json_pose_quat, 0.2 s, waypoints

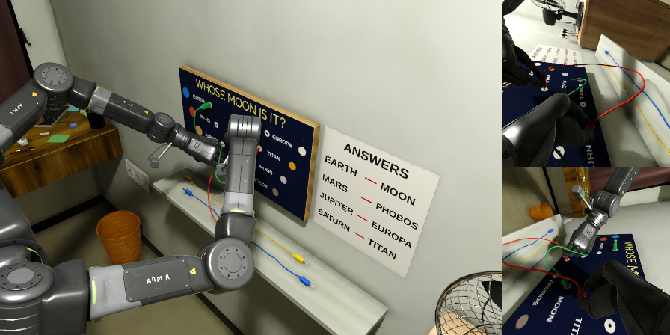R 651 -45 1119, 69 2 -72, -3 100 0, 1, tips 16 36 124, 17 58 125, 6 45 62, -10 43 56, -22 41 51. L 648 92 998, 67 -4 -74, -9 99 -14, 1, tips 13 -36 126, 16 -58 127, 6 -45 63, -10 -43 56, -22 -42 51. Base. Camera 17 -720 1695, 57 60 -57, 73 -68 0
{"right": {"position": [0.651, -0.045, 1.119], "rotation": [0.374, -0.013, 0.927, 0.005], "gripper": 0.001, "thumb": [0.016, 0.036, 0.124], "index": [0.017, 0.058, 0.125], "middle": [0.006, 0.045, 0.062], "ring": [-0.010, 0.043, 0.056], "little": [-0.022, 0.041, 0.051]}, "left": {"position": [0.648, 0.092, 0.998], "rotation": [0.357, -0.068, 0.930, -0.049], "gripper": 0.001, "thumb": [0.013, -0.036, 0.126], "index": [0.016, -0.058, 0.127], "middle": [0.006, -0.045, 0.063], "ring": [-0.010, -0.043, 0.056], "little": [-0.022, -0.042, 0.051]}, "base": [0.000, 0.000, 0.000]}

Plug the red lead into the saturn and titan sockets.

{"right": {"position": [0.653, -0.045, 1.118], "gripper": 0.000, "thumb": [0.018, 0.053, 0.118], "index": [0.019, 0.042, 0.119], "middle": [0.006, 0.045, 0.063], "little": [-0.021, 0.040, 0.052]}, "left": {"position": [0.651, 0.093, 0.997], "rotation": [0.357, -0.069, 0.930, -0.048], "gripper": 0.000, "thumb": [0.016, -0.054, 0.120], "index": [0.019, -0.041, 0.121], "little": [-0.021, -0.041, 0.051]}}
